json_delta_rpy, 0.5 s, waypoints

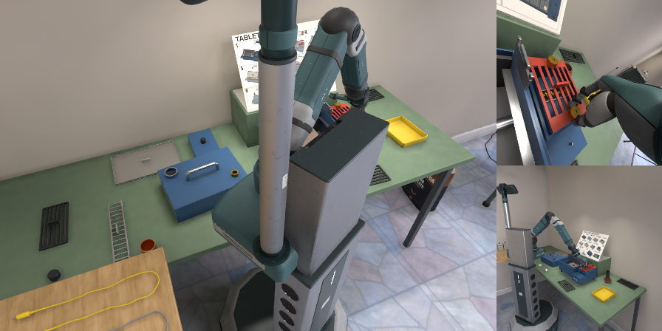R 134 -575 156, -2 -1 -100, 13 -99 1, 1, tips 3 34 125, 28 56 126, 6 44 69. Base. Camera -328 499 960, 52 -51 -69, -72 -69 -3

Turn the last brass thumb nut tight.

{"arm": {"position": {"x": 0.3, "y": -0.1, "z": 0.0}, "rotation": {"roll": 0.0, "pitch": 0.1, "yaw": 0.0}, "grip": 0.00, "thumb": {"thumb_x": 17.1, "thumb_y": 12.5, "thumb_z": -4.7}, "index": {"index_x": -8.7, "index_y": -12.0, "index_z": -6.7}, "middle": {"middle_x": 0.0, "middle_y": 0.0, "middle_z": 0.6}}}
